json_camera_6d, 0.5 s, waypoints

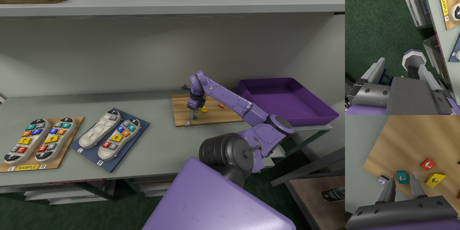R 119 -9 715, 0 66 75, 59 -61 54, 39. L -547 260 152, 0 67 75, 59 -60 54, 94. Base. Head -54 48. Camera 1417, 0 -67 -75
{"right": {"position": [0.119, -0.009, 0.715], "rotation": [-0.810, -0.437, 0.390, 0.586, -0.606, 0.538], "gripper": 0.039}, "left": {"position": [-0.547, 0.260, 0.152], "rotation": [-0.810, -0.438, 0.390, 0.587, -0.604, 0.539], "gripper": 0.094}, "base": [0.000, 0.000, 0.000], "head": [-0.944, 0.842]}

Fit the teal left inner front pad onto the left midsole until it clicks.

{"right": {"position": [0.120, 0.002, 0.728], "rotation": [-0.815, -0.433, 0.386, 0.580, -0.612, 0.538], "gripper": 0.034}, "left": {"position": [-0.547, 0.260, 0.152], "rotation": [-0.810, -0.438, 0.390, 0.586, -0.605, 0.539], "gripper": 0.094}, "base": [0.000, 0.000, 0.000], "head": [-0.943, 0.842]}
